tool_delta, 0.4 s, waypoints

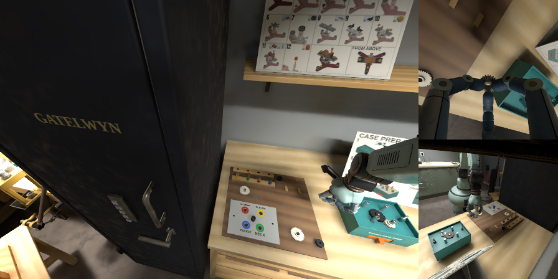R 490 586 312, 16 98 14, 98 -14 -13, 13, tips 0 -15 133, 13 7 133, -12 7 132. Base. Camera 1567, 0 65 76, 100 0 0

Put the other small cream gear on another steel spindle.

R464648510493506476487t500511492i487492490m513492490 B500500500
